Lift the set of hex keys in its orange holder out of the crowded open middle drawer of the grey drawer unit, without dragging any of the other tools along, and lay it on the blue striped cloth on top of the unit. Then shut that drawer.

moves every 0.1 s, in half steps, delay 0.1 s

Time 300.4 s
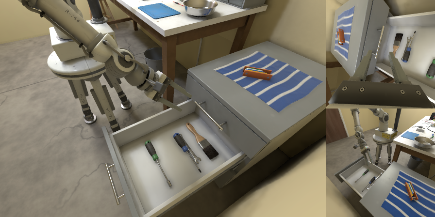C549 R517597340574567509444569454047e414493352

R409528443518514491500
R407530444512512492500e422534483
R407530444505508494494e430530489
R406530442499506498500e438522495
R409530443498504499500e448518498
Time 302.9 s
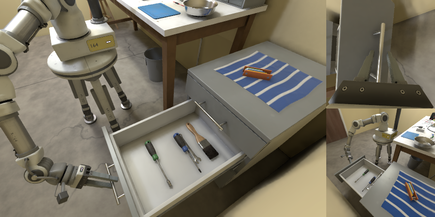C549 R452659293582558499445577469036e382555344

hold
R500498500500500500464
hold
hold
hold
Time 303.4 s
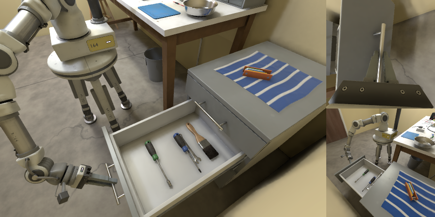C549 R452659293582558499445577469012e382555344

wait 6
R501500502
hold
hold
R513500509
R527500515
R549500527
R564500536
R579500544
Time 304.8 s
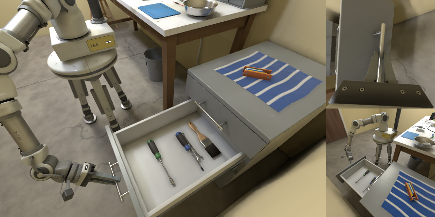C549 R456659295581558498444577469012e383554343

R591500549e522496498
R598500553e525502499
R601500556e532510497
R601500556e535514498
R601500554e535520500
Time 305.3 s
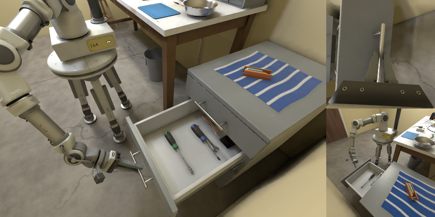C549 R478659308581558498444577469012e388553342

R601500556
R599500555
R599500555
R597500553
R597500553
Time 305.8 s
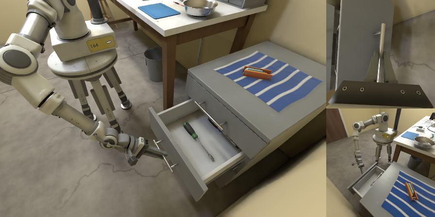C549 R504659322581558498444577469012e397559343

R597500553
R594500552
R592500551
R584500547
R574500539
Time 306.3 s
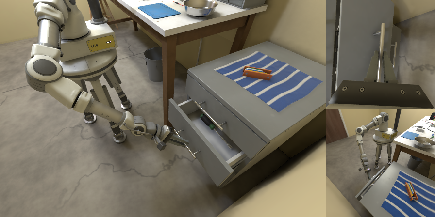C549 R529659336581558498444577469012e410569348

R561500532
R551500527
R537500521
R527500515
R517500510
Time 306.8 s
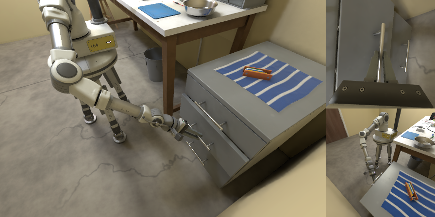C549 R544659345581558499444577469012e421575353

R510500505
R500500500
R502500499
hold
hold
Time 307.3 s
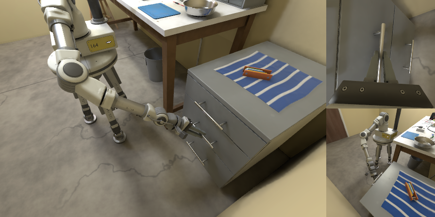C549 R548659347582558499445577469012e424576354

R502500499500500500524
hold
hold
hold
R496498501
R484488501e479494492
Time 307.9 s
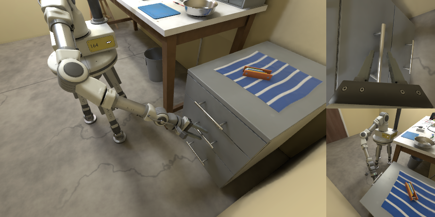C549 R548659347582558499445577469036e425576354

R466478499500500500508
R444468495
R429462493500500500519
R421460485
R418466482500498500516
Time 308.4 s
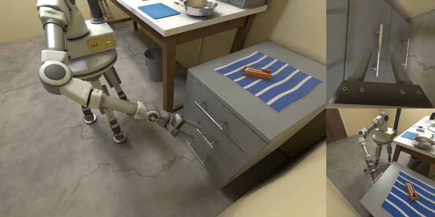C549 R538652346582558499445577469058e411574350

R424472482
R435478485500500500507
R449482488
R464486492
R482494495
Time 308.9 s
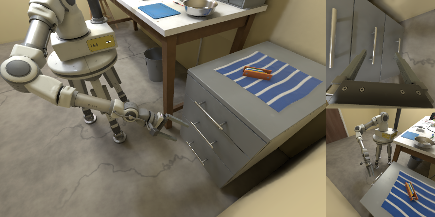C549 R519645342582558498445577469080e392567346

R493498498
hold
R500500500
hold
hold
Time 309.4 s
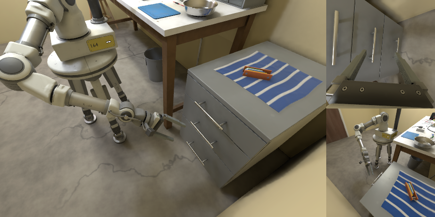C549 R517644341582558499445577469080e390565346

hold
hold
hold
hold
hold
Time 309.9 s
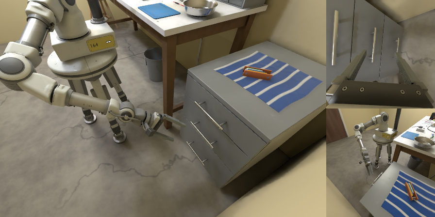C549 R517644341582558499445577469080e390566346

done
